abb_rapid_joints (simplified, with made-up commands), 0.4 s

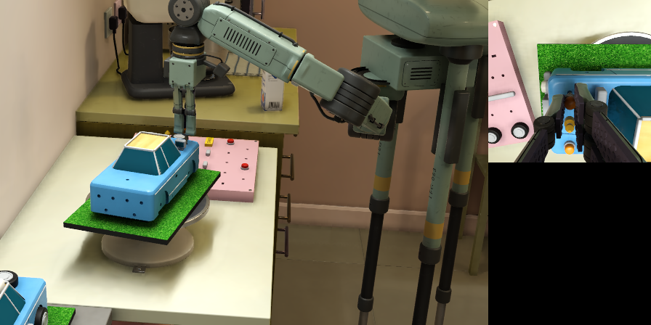R joints -60 112 68 83 -111 -113 0, 714 124 1085, 0 0 -100, 53 85 0, 10. Torso joints 613. Base. Camera 1088 1668 1662, -29 -88 -38, -96 29 5
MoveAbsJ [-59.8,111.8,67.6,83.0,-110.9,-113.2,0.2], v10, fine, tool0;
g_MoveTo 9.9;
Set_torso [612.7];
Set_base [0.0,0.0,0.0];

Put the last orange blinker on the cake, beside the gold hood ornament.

MoveAbsJ [-60.4,110.1,68.1,85.2,-109.9,-112.1,-0.6], v50, fine, tool0;
g_MoveTo 0.1;
